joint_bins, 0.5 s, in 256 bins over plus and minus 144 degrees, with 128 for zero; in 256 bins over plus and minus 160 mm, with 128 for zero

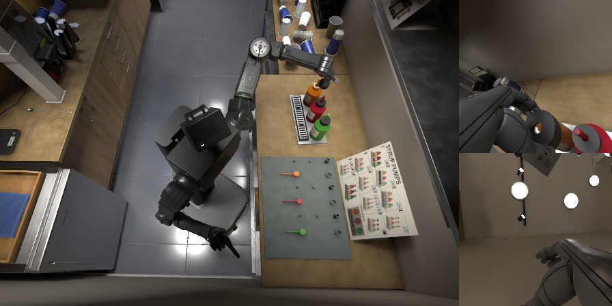R joints -20 14 -2 138 28 50 -29, 352 -244 372, 80 -18 57, -57 3 82, 81, tips 13 -10 103, 18 89 104, 3 90 105, -11 90 102, -24 88 86. L joints 41 123 -52 98 79 -68 74, 277 692 298, 2 -1 -100, -11 -99 1, 46, tips 13 -8 105, 20 -67 105, 5 -67 105, -8 -35 47, -19 -35 42. Torso joints 771. Base. Camera 381 -273 1275, -25 33 -91, 81 58 -1

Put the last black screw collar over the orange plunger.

128 128 128 128 128 128 128 255 128 128 128 128 128 128 128 128 128 128 128 128 128 128 128 119 122 127 113 129 128 135 100 128 128 128 128 128 128 128 128 128 128 128 128 128 128 128 128 128 128 128
